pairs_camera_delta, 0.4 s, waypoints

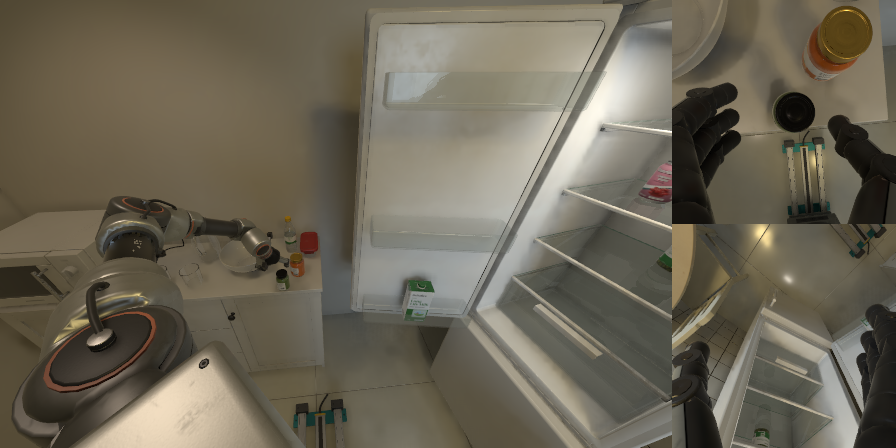R 495 109 163, 0 84 54, -76 -35 54, 126, tips 0 -75 145, 23 74 147, 0 74 147, -23 74 147. L -260 173 962, 3 47 88, 100 4 -5, 77, tips 0 48 145, 23 -46 147, 0 -46 147, -23 -46 147. Head 40 33. Camera 818, 0 -84 -54

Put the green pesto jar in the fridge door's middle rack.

R: position x=+0 y=+0 z=+0 | L: position x=+14 y=+36 z=+37 grip=+1 thumb thumb_x=+0 thumb_y=+0 thumb_z=+0 index index_x=+0 index_y=+0 index_z=+0 middle middle_x=+0 middle_y=+0 middle_z=+0 ring ring_x=+0 ring_y=+0 ring_z=+0
